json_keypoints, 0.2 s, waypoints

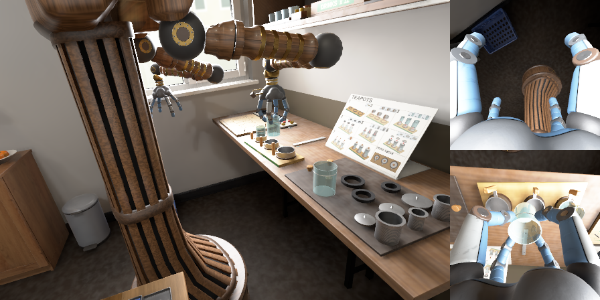R 630 25 191, -1 -1 -100, 83 56 -1, 63, tips 0 -41 178, 41 0 178, 0 41 178, -41 0 178. L 267 688 209, 0 0 -100, 100 7 0, 195, tips 0 110 179, 110 0 179, 0 -110 179, -110 0 179. Base. Camera -200 -908 570, 45 80 -39, 84 -52 -12
{"right": {"points": [631.0, 26.0, 311.2, 595.2, 2.1, 191.7, 664.0, 48.3, 190.6], "thumb": [0.0, -41.4, 177.9], "index": [41.2, -0.3, 178.3], "middle": [0.3, 41.1, 177.9], "ring": [-41.1, -0.3, 178.0]}, "left": {"points": [267.2, 687.4, 328.6, 374.6, 695.9, 208.7, 159.8, 679.8, 208.6], "thumb": [0.0, 109.7, 178.8], "index": [109.8, 0.0, 178.8], "middle": [0.0, -109.8, 178.8], "ring": [-109.8, 0.0, 178.8]}, "base": [0.0, 0.0, 0.000]}

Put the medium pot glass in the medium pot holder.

{"right": {"points": [639.1, 55.7, 289.2, 610.7, 37.0, 169.2, 667.1, 75.0, 169.2], "thumb": [0.0, -29.4, 173.0], "index": [20.1, -0.2, 169.9], "middle": [0.3, 21.2, 169.6], "ring": [-21.1, -0.2, 169.7]}, "left": {"points": [267.2, 687.4, 328.6, 374.6, 695.8, 208.7, 159.8, 679.7, 208.6]}, "base": [0.0, 0.1, 0.000]}
